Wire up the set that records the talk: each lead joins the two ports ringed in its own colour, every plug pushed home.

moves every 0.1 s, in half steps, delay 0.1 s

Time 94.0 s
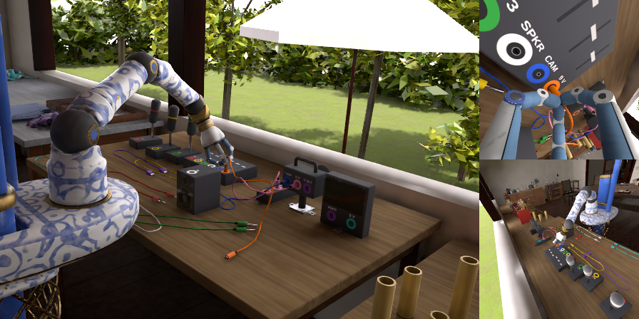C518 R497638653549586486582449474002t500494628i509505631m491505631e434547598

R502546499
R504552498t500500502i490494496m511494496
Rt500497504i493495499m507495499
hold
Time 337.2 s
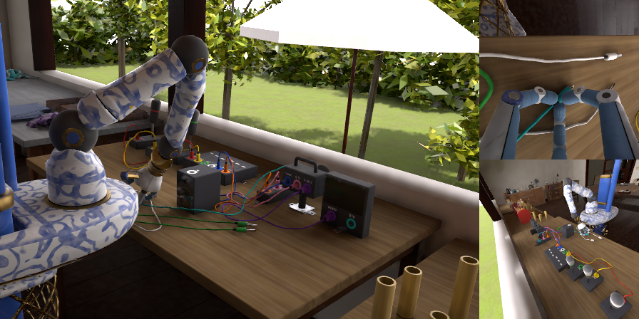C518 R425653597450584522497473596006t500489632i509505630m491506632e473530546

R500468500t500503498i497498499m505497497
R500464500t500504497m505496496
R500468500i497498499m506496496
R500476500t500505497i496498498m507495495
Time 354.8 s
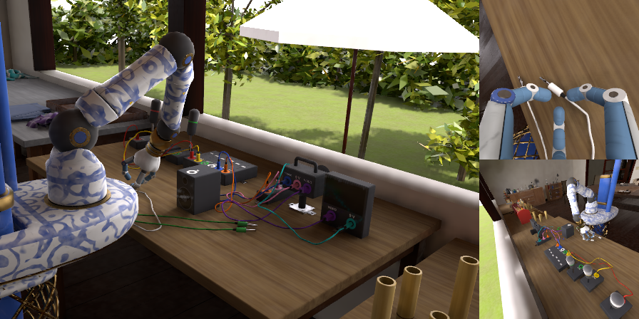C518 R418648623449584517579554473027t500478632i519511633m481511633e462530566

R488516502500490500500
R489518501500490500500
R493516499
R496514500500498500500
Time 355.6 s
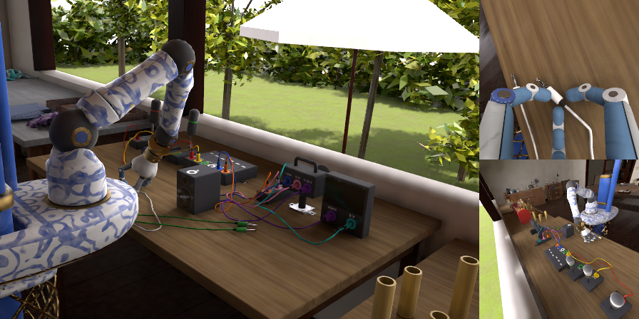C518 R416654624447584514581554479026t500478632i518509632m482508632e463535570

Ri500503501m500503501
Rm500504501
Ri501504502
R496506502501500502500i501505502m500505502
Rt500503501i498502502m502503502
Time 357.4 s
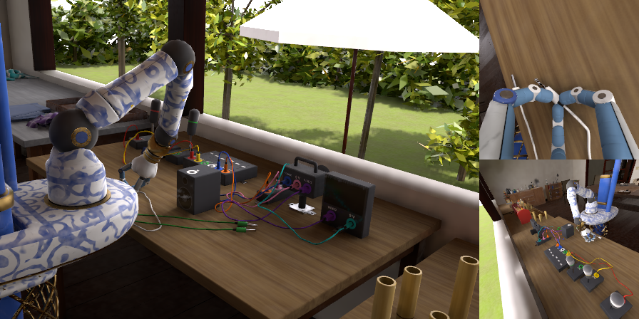C518 R415654624447584513581554479012t500482631i509504632m487505632e462535570

R498478501e501488488
R500468500t500502500i496498498m504499498
R500464500i495498498m505498498
R500468500t500502499i494497497m506498497
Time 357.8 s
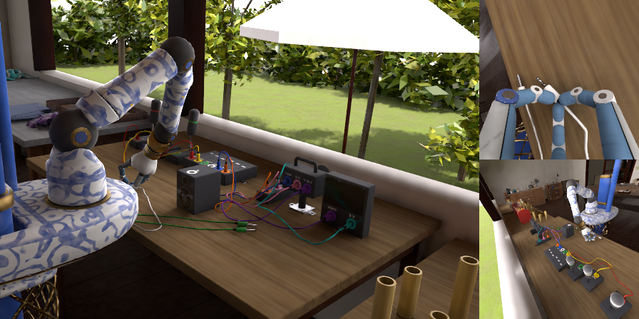C518 R415649624447584514581554479008t500485630i508504631m489505631e461531567

R500476500t500503499i493497496m507497496
R500486500t500504499i492497495m508497496
Ri491496494m509497495
Rt500504499i490496493m510496494
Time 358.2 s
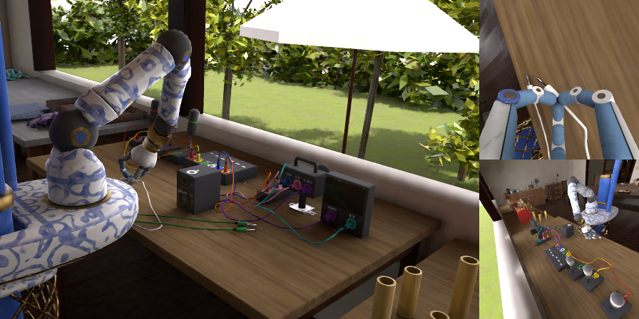C518 R415644624447584514581554479006t500488630i508503632m490504632e460528566

Rt500503499i489496492m511496493
Rt500503499i488496492m512496493
R500498500
R504482498499500498500t500503499m512496492
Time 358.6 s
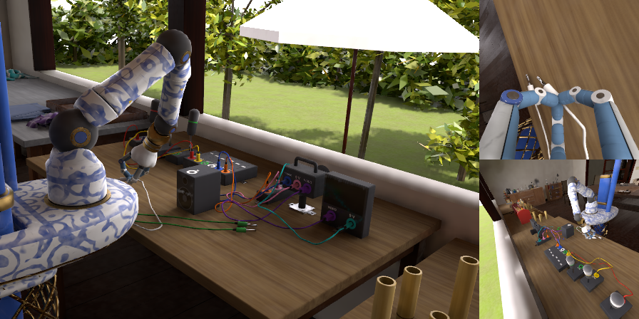C518 R415644624447584514581555479003t500490629i508502632m490502632e460528566

R508462494498500496500i487495491
R513448491494500489500t500503499m512496492
R523440488491502480500
R529434482487504471500t500504499m513496492
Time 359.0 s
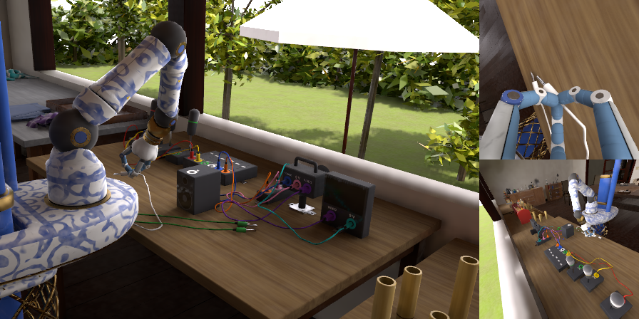C518 R418635622453587512584549477002t500490629i508501633m491502632e451517562

R537432476483504464500t500504498m513496491
R547434473480504454500i486495490
R555440468477506449500t500504498m513496491
R561446465477506444500e427468482
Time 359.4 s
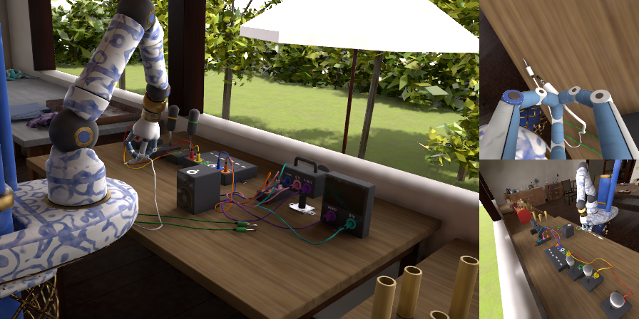C518 R428622616481598501594518470002t500491630i508502633m491502633e430503556

R564452463479506443500
R566458462480506442500
R568460461480506441500
R570462460482506441500t500505498
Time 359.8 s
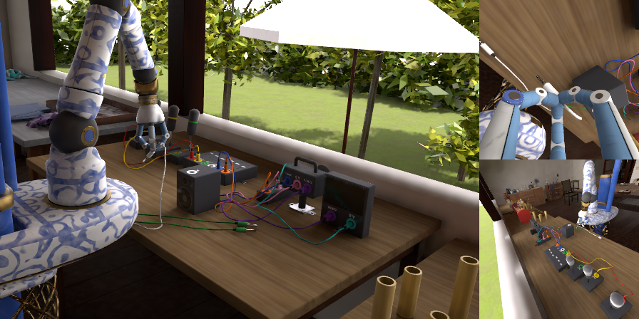C518 R443611608523596486590474466002t500491630i507502633m491502633e420499554

R571462460483506443500
R570466460486506448500
R566474462488504456500i485494489m514495490
R561484465490502469500
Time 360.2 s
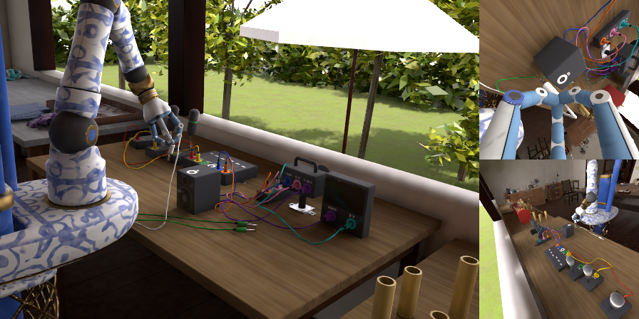C518 R460603599557579475571438467001t500491630i507502634m491502633e416499554

R555494468492500477500
R541510476497500486500t500505497
R525522487499500494500
R510516493
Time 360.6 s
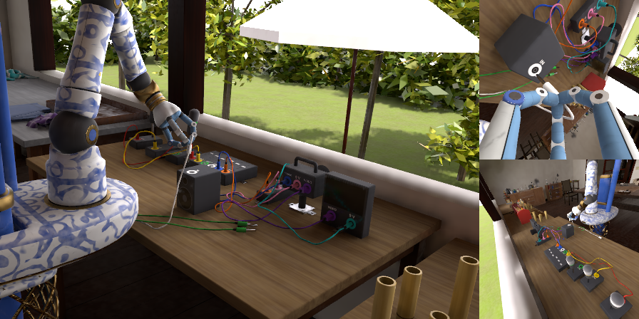C518 R471603593567569472561428468001t500491631i507502634m491502634e418500557

hold
R500500500
hold
hold
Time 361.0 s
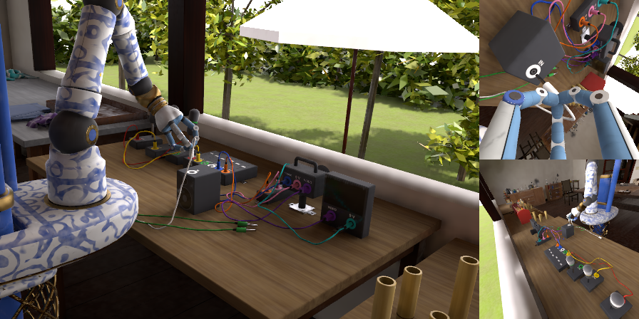C518 R472604592567568472561427469001t500491631i507502634m491502634e418501557

hold
R498500501499500498500
R498502501498500496500
hold
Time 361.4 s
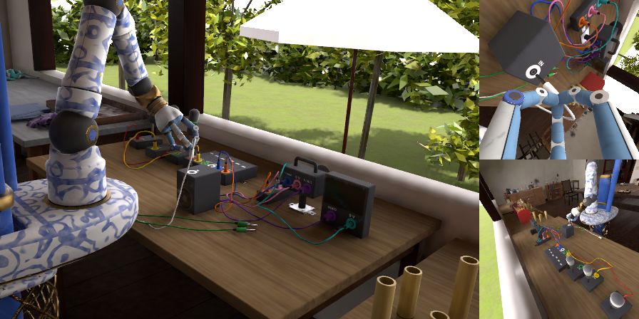C518 R471605592568567472560426469001t500491631i507502634m491502634e418501558

R500502500
hold
hold
hold
R500504500496500497500
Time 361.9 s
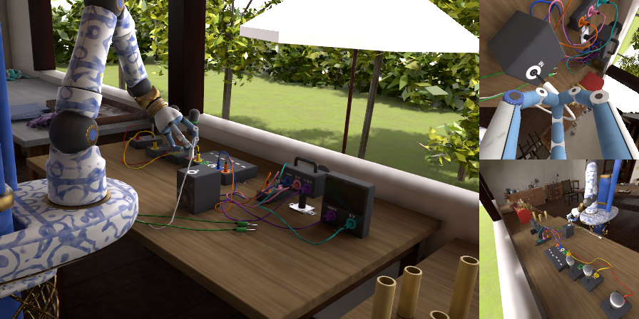C518 R471605592568567472560426470001t500491631i507502634m491502634e418501558

R498510501495500496500
R498512501494500497500
R500510500495500498500
R500510500496500497500
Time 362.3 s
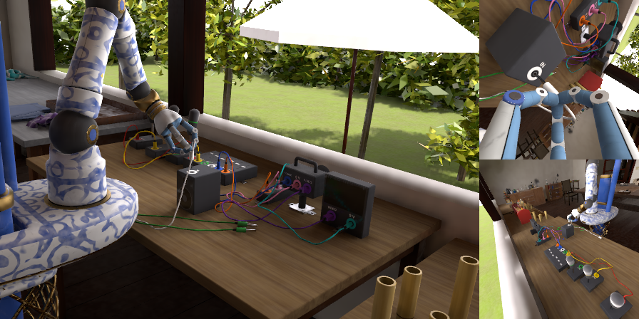C518 R471607592570564469558423472001t500491631i507502634m491502634e418503562

R500508500
R501506497497500499500
R502504495
R503504496500500500500
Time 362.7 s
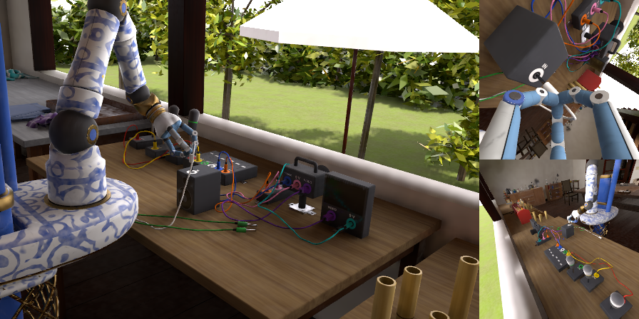C518 R471609592571563468557422474001t500491631i507502634m491502634e419504564

R503504496
R501506497
R498508501
R499510503
